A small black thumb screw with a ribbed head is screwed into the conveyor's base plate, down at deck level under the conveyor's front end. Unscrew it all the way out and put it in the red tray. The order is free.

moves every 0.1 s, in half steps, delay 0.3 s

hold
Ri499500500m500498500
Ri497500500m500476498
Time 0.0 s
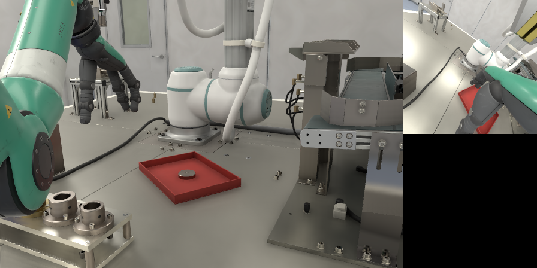C516 R445540434500600500544500590119t521486652i530630654m506630655

Ri494500500m501446482
Ri493500499m502434454
Rm502453449
Rm502480464
hold
Rm500498492
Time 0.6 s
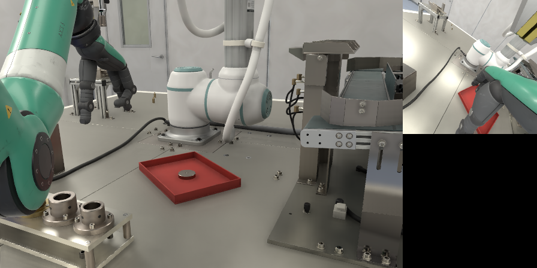C516 R445540434500600500544500590089t521486652i523627654m507564622

Ri499499500m500500494
R507504493500504500500t500506501i499494500
R519510485501512499500t500511501i500489500
R532516475504518499500t500513501i500492499
R543522467504524499500t500513500
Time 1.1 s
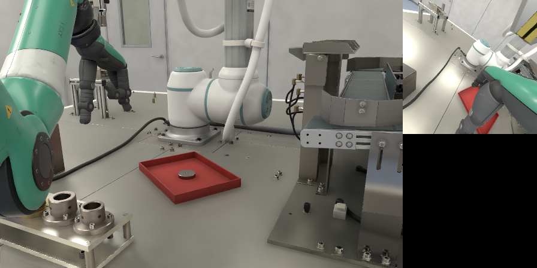C516 R445540434500600500544500590082t521487652i521623655m508554594

R553526463503530497500t500512500i500494499
R562530463503536497500t500512500i500489500
R566532467501536499500t500512500i500488500
R567530469499536499500t500511500i500488500
R566530470499538499500t500510500i501488500
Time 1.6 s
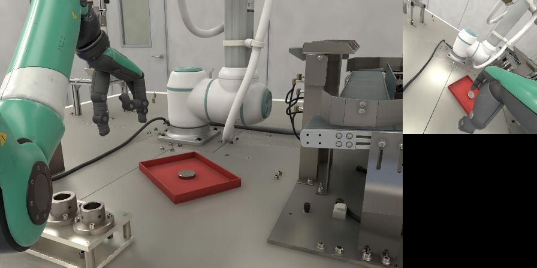C516 R457545426502600503563496577055t522506653i521609655m508555593

R568528473499538499500t500509500i501488500
R568528476497536497500t500509500i501488500
R568528476499536499500t500509500i500495500
R567526475499536499500t500509500i500495500
R568526473499538499500t500501500i500496500
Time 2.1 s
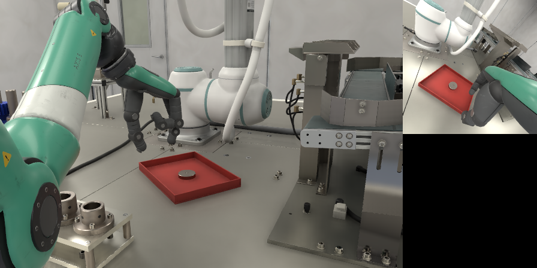C516 R476554418503600502586496550029t522522653i522589655m508555593

R566524476499536499500t501508498i502487497m500500497
R567524475499536499500t500503500i500499500m500499500
R567524475499536499500t500505499i500497499m500499500
R567522475500536497500t500510498i501492498m500500497
R567522475500536497500t500499500i500501500m500501501
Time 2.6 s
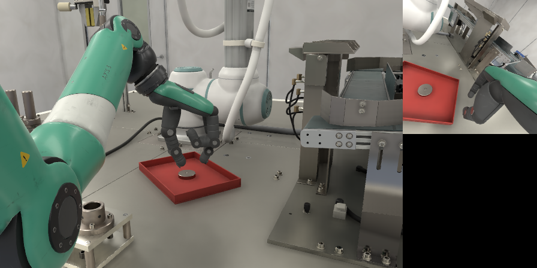C516 R494561411504600500598496517012t522533652i524577653m508555591

R568524473499538499500t500503500i500499500m500500499
R564522474500536500500t500495502i499508502m500500503
R557518476501530499500t500497501
R549516478500526497500i499505501
R543516481499524499500
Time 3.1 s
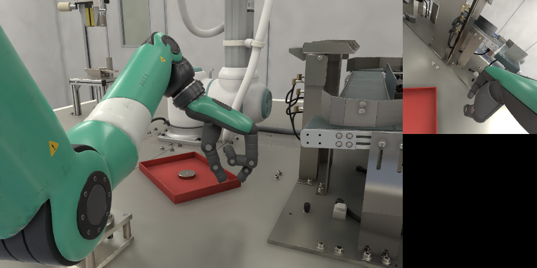C516 R513568403504600498598496481007t522538652i524576653m509554591

R534512487499518499500
R526508489501514499500
R516506493501510499500
R511504495
R507502496499502499500
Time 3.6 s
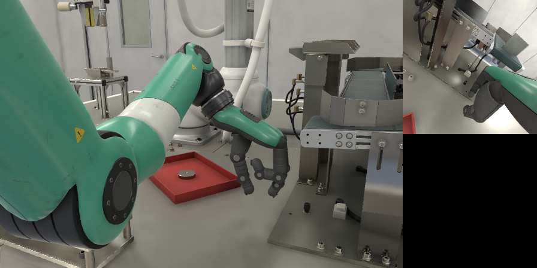C516 R525572398504600498592495460013t522534653i523581655m509554593

R504500499500502500500
hold
hold
hold
R511504495
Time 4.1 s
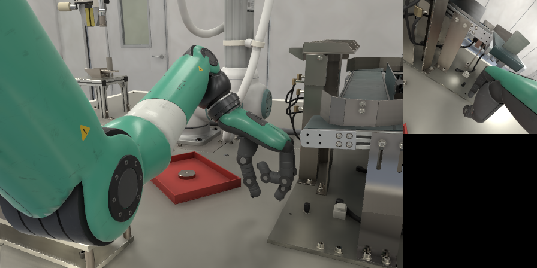C516 R528573397505600498590495456013t522534653i523581655m509554593

R526508486
R539512482
R544516483
R548516484499500499500
R550516488
R542512501
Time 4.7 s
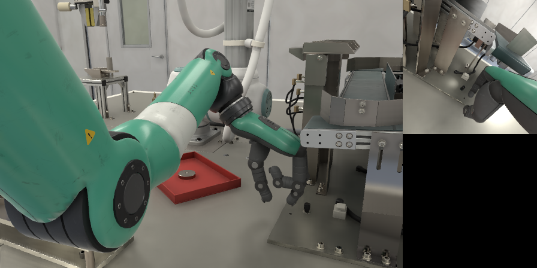C516 R534575394505600498590495456013t522534653i523581655m509554593

R532508511
R521502513
R514502512
R508502509
R504500504
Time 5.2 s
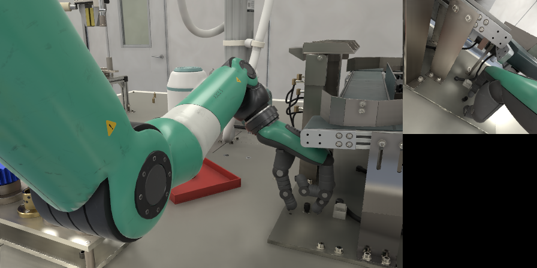C516 R545578394505600497590494456013t522534653i523581655m509554593

hold
hold
Rt500505500i501496500
hold
Ri500496500
Rt500504500i500496500
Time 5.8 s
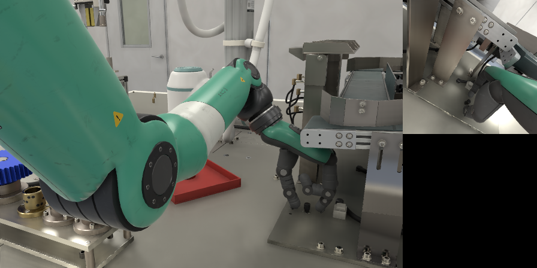C516 R547579396505600497590494456013t522534653i523581655m509554593

Ri500496500
Rt499504500i500496500
Rt499504500i500496500
Rt500504500i501496500
Rt500499500i500496500
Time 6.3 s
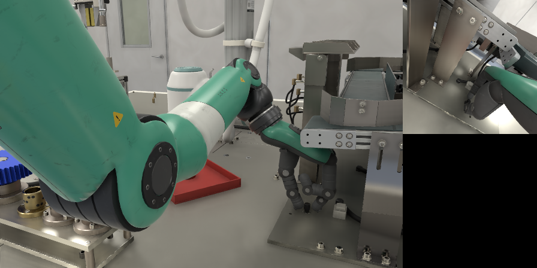C516 R547579396505600497590494456003t522541653i524575655m509554593

Rt500502499i500498499
Rt501508498i501494498m500500497
Rt501514496i502489496m500499496
Rt501515496i502487496m500499496
Rm500500496
Rm500500496
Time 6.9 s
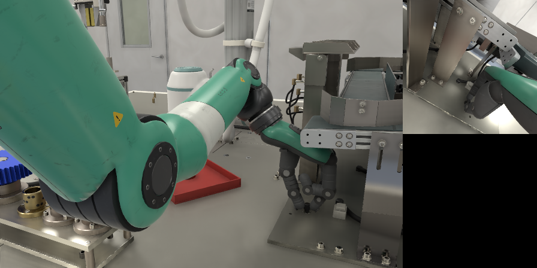C516 R547579396505600497590494456000t521543653i524571655m509554592

Rm500500496
Rm500500496
hold
Rt502514495m500500496
hold
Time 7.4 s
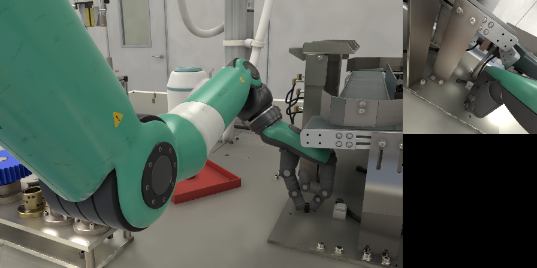C516 R547579396505600497590494456000t521545653i524570655m509554586

Rm500501497
hold
hold
Rm500501499
hold
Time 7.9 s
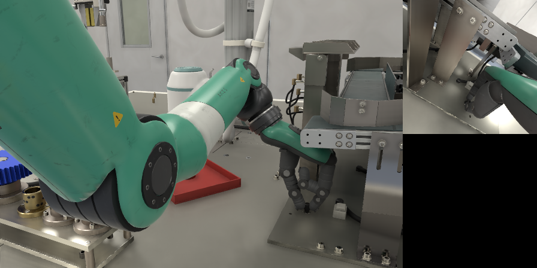C516 R547579396505600497590494456000t521545653i524570655m509555580

hold
Rt501507498i501493498m500499502
Rt500496500i501504500m500499503
Rt500495500i501505500m500499504
Ri500504500m500500503
Ri499502500m500500503
Rt501500500
Rt501501500i499499500m500500502
Rt501507499i500494499m500500502
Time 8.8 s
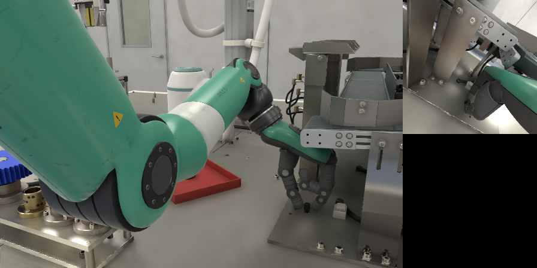C516 R547579396505600497590494456004t521540653i525575655m509555583

Rt502514497i502486497
Rt502518495i503482495
Rt499517495i503483495m500500501
hold
Rt499517495
R500500500t499518495i503483494
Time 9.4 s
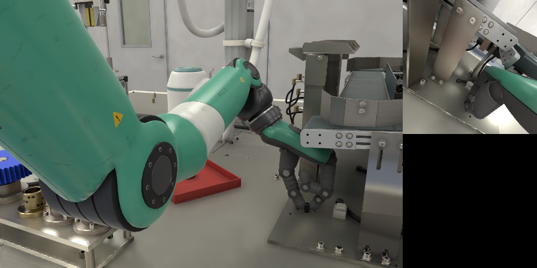C516 R547579396505600497590494456000t522544653i525570655m509555586

Rt500519495i504483494
Rt500519495
Rt501519495i503483494m500500501
Ri501483494
Rt503519496
Rt496503500i502499500
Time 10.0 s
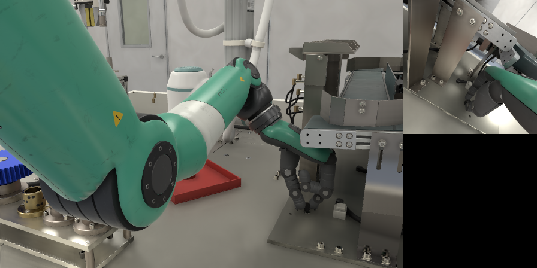C516 R547579396505600497590494456000t518546653i529569655m509555587

Rt494500500i504502500
Ri505503500
Rt500496500i501505500
Rt506493500i495507500
Rt511492500i490507500
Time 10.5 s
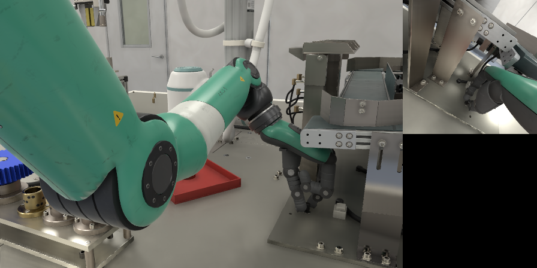C516 R547579396505600497590494456000t509549653i535566655m509555588

Rt511494499i489505500
Rt508501499i494498500
Rt505510498i499490498
Rt503517496i502483496
Rt499517496i503483495
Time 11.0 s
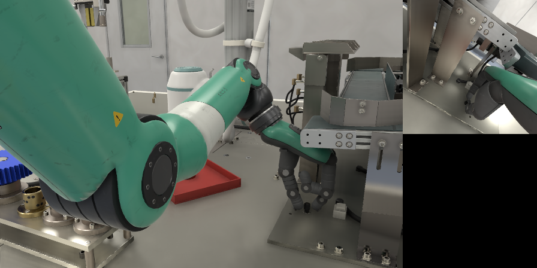C516 R547579396505600497590494456004t520541653i525575655m509555588

hold
Rt499517495i502484494
Ri502484494
Rt502518495i503484494
hold
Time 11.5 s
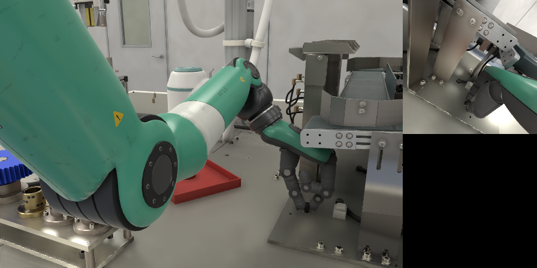C516 R547579396505600497590494456000t518545653i526569655m509555588

Rt504519496
Ri501484495
hold
Rt496504499i504496499
Rt495502499i505499499
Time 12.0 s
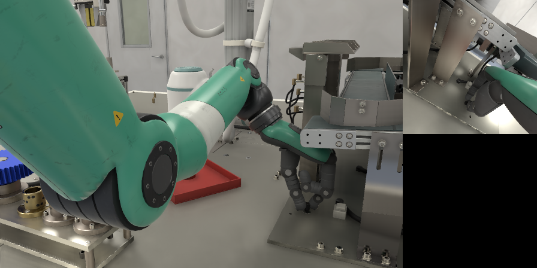C516 R547579396505600498590494456000t515547653i529568655m509555588

Rt494500499i506501499
Rt497498500i502503500
Rt503494500i497506500
Rt509493500i491507500
Rt512493500i489506500
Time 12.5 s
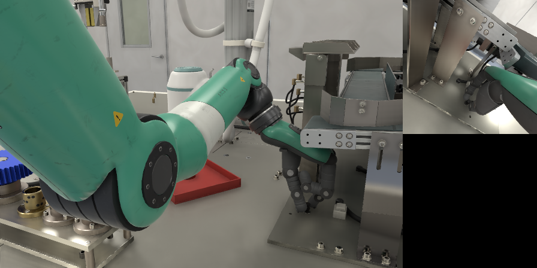C516 R547579396505600497590494456000t509548653i536567654m509555588

Rt509498500i492502500
Rt506506499i497493499
Rt504515497i501485497
Rt503518495i503483495
Rt499516495i503484495
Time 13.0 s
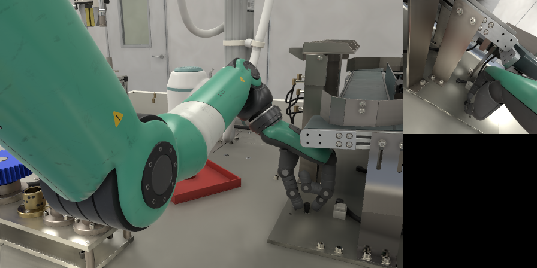C516 R547579396505600497590494456003t521541653i524574654m509555588

Rt499516495i503484494
Rt499517495
Rt501518495i503484494
hold
Rt502519495i503483494
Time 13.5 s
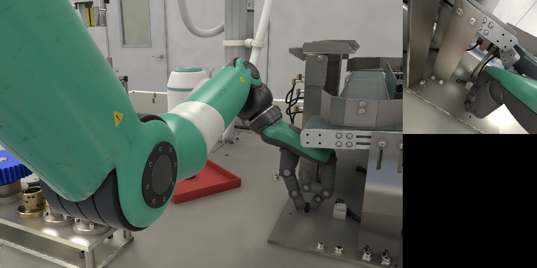C516 R547579396505600497590494456000t519545653i526569655m509555588

Rt503519496i502483495
hold
Rt506518496i499484494
Rt497502500i503499500
Rt495500500i506501500
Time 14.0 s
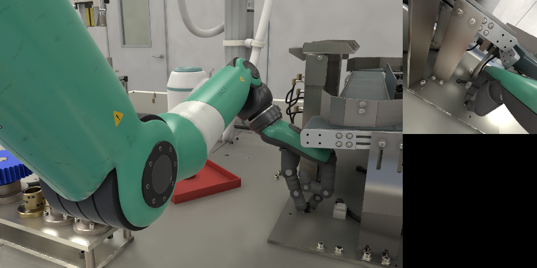C516 R547579396505600498590494456000t514548653i531566655m509555588

Rt496499500i505502500
Rt501495500i500505500
Rt507493500i493508500
Rt511492500i489508500
Rt510496499i490504499
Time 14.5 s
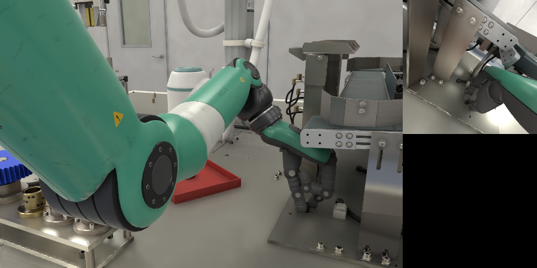C516 R547579396505600497590494456000t508548653i537567655m509555588

Rt507503499i495497499
Rt505512497i500488497
Rt503517496i502483496
Rt499517495i502483495
hold
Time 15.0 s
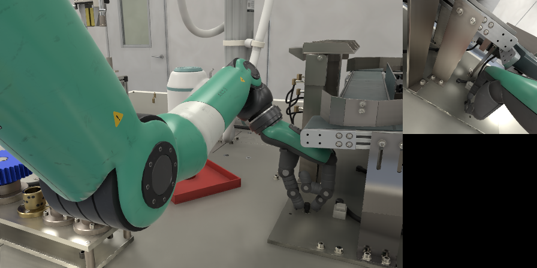C516 R547579396505600497590494456000t521543653i524572654m509555588

Rt499517495i503484494
Ri504483494
Rt500518495
Rt501519495i504483494
Rt503519496
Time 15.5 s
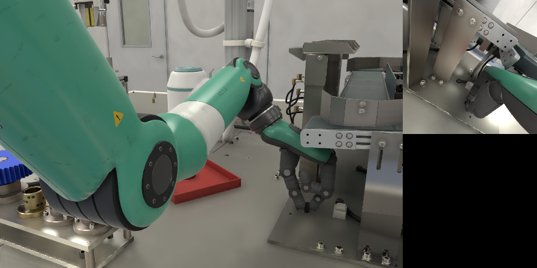C516 R547579396505600497590494456000t520545653i525570655m509555588

Ri501484495
Rt506518496
Rt497503500i502498500
Rt495501500i504501500
Rt496500500i505502500
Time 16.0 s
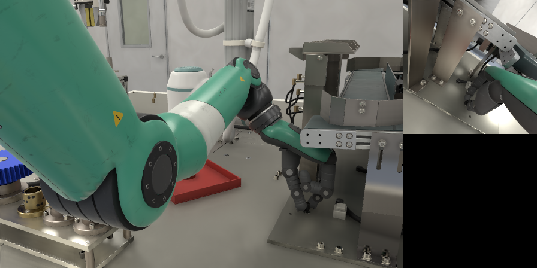C516 R547578396505600498590494456000t513548653i532566655m509555588

Rt499497500i502504500
Rt505493500i496507500
Rt510492500i490508500
Rt512493499i489506500
Rt509499499i493500499
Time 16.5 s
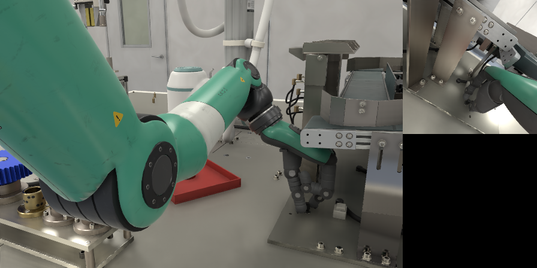C516 R547579396505600497590494456000t509548653i536568655m509555588

Rt505508498i498491498
Rt503516496i502484496
Rt502518496i502483496
Rt498516495i502484495
Rt499517495i503484494
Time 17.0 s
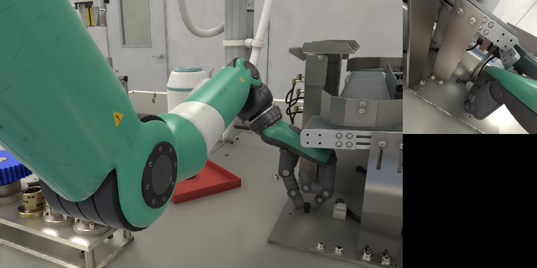C516 R547579396505600497590494456000t522544652i525571654m509555588

hold
Rt501518495i504484494
Rt501519495
Ri502484495
Rt503519496i501483495
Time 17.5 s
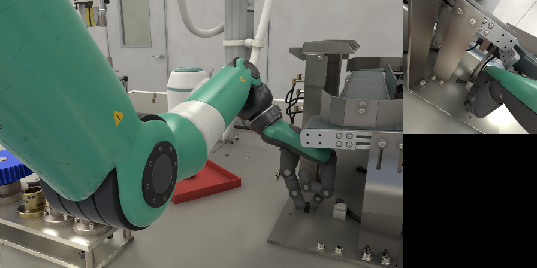C516 R547579396505600497590494456000t518545653i526569655m509555588

hold
Ri500484494
Rt497502499i505500499
Rt495500500i506502500
Rt497498500i504504500
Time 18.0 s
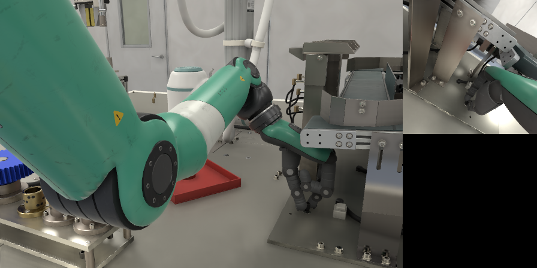C516 R547578396505600498590494456000t512549653i531566655m509555588

Rt502494500i499506500
Rt508492500i492507500
Rt512493500i489507500
Rt510497500i491503500
Rt506505499i496495499
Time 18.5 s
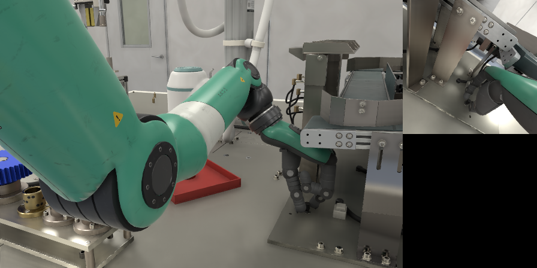C516 R547579396505600497590494456000t510546653i535570655m509555588

Rt503513497i500486497
Rt503518495i502482495
Rt499517495i503483495
hold
Rt499517495
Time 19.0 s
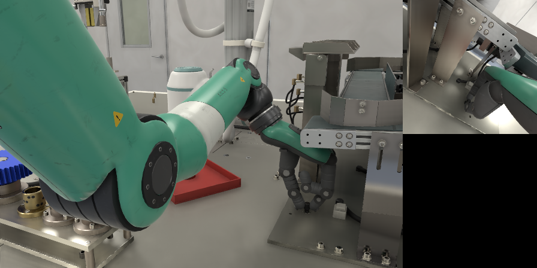C516 R547579396505600497590494456000t521544653i524570655m509555588

Rt501518495i504483494
Rt502518495
Rt504519495
Rt505519496
Ri500484494
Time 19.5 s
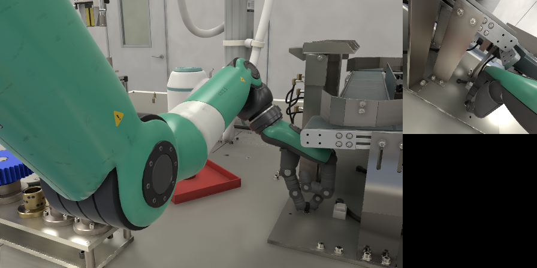C516 R547579396505600497590494456000t516546653i528568655m509555588

Ri501484495
Rt496503499i504497500
Rt494501499i506500499
Rt495499500i504502500
Rt499497500i500505500
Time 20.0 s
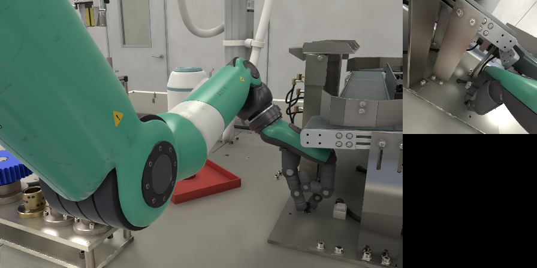C516 R547578396505600498590494456000t513548653i532566655m509555588

Rt506493500i495507500
Rt511493500i490507500
Rt512494500i490505500
Rt508501499i494499499
Rt504510498i498490498
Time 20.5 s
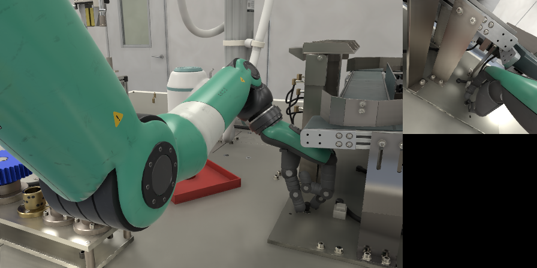C516 R547579396505600497590494456000t512544653i533571655m509555588

Rt503517496i502483496
Rt499517495i503483495
hold
Rt499517495i503484494
hold
